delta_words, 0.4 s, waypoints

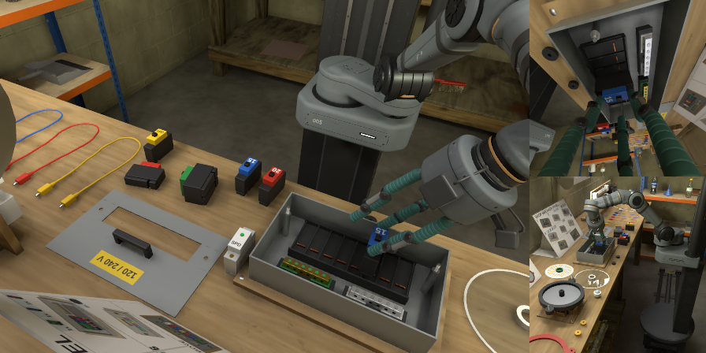R 187 445 382, -46 86 23, -2 25 -97, 51. Camera 1401, 2 66 75, 100 -3 0

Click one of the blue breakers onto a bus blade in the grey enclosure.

R right 4 tipaway 0 close 10
